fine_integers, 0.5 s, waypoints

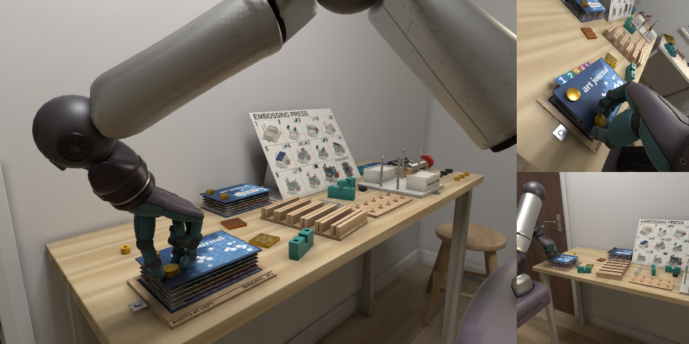R 501 222 66, 0 0 -100, 18 -98 0, 22, tips 15 28 124, 24 65 125, 6 65 125, -10 43 56, -22 42 51. Base. Camera 83 433 298, 71 -67 -21, -69 -72 -3
50133,22164,6568,31268,2880,-16,2162,1510,2831,12420,2415,6464,12543,599,6521,12510,-1017,4256,5595,-2208,4156,5069,0,0,0

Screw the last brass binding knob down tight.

50051,22055,6677,26218,17295,-69,3187,1510,2331,12420,2415,7064,12543,599,7021,12510,-1009,4007,6357,-2127,4065,5701,4,-12,-2
